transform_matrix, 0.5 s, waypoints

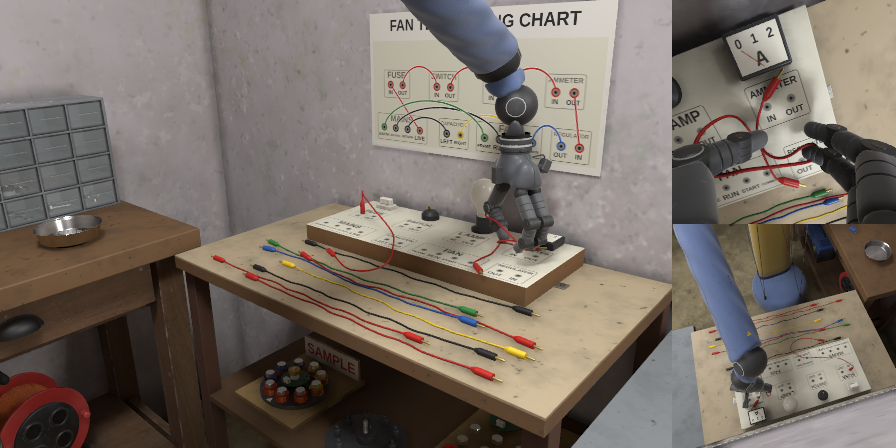R 975 -517 79, -3 -5 -100, -51 -86 6, 43, tips 0 -31 167, 15 34 170, -15 34 170. Base. Camera -93 -909 496, 75 58 -32, 60 -80 -4
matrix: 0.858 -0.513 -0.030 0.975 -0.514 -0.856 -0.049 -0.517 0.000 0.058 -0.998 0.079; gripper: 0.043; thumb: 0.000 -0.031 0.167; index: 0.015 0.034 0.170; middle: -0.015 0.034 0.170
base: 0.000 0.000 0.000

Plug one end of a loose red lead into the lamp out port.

matrix: 0.981 -0.193 -0.006 0.982 -0.193 -0.981 -0.025 -0.493 -0.001 0.025 -1.000 0.077; thumb: 0.000 -0.034 0.166; index: 0.015 0.034 0.168; middle: -0.015 0.034 0.168
base: 0.000 0.000 0.001
